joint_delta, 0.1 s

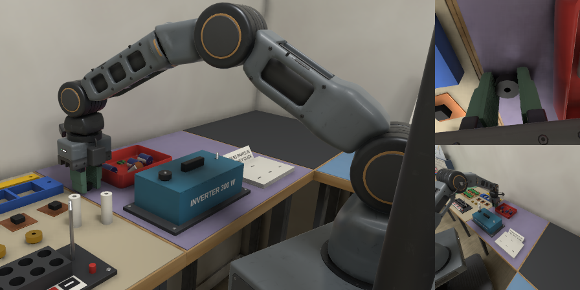R joints -30 53 69 0 58 14, 563 285 15, 1 0 -100, 28 -96 0, 24. Torso joints 421. Base. Camera -208 537 378, 75 -58 -32, -59 -80 7

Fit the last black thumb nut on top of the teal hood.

R500496500500504497490
